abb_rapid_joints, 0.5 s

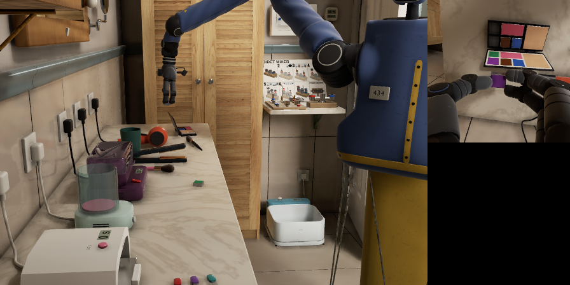R joints 33 136 -78 93 -47 36 15, 95 -1030 129, 7 -3 -100, 62 79 2, 20, tips 0 -22 159, 15 20 160, -15 20 160. Torso joints 591. Base. Camera 1595 424 441, -76 -60 -23, -62 79 0
MoveAbsJ [32.5,136.3,-78.3,92.8,-47.1,35.7,14.8], vmax, fine, tool0;
g_MoveTo 20.3;
Set_thumb [0.0,-22.5,159.0];
Set_index [15.2,20.3,160.1];
Set_middle [-15.2,20.2,160.0];
Set_torso [590.8];
Set_base [0.0,0.0,0.0];

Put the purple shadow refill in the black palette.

MoveAbsJ [39.0,136.1,-88.4,96.5,-42.8,30.7,14.0], vmax, fine, tool0;
g_MoveTo 5.3;
Set_thumb [0.0,-16.7,156.6];
Set_index [15.2,15.3,157.9];
Set_middle [-15.2,16.2,158.5];
